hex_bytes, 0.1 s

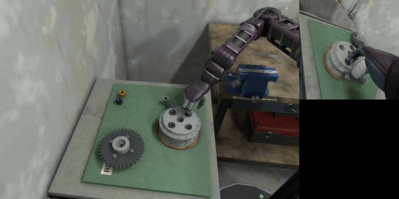R 150 602 517, -3 100 -2, -85 -4 -53, 35, tips 13 14 104, 20 62 105, 5 62 104, -8 33 56, -18 33 50. Base. Camera 693, -1 73 69, 100 1 0

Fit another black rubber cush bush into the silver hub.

7F28087A68037F780D80480080080080380E7FE80080F809800800800800800800800800800
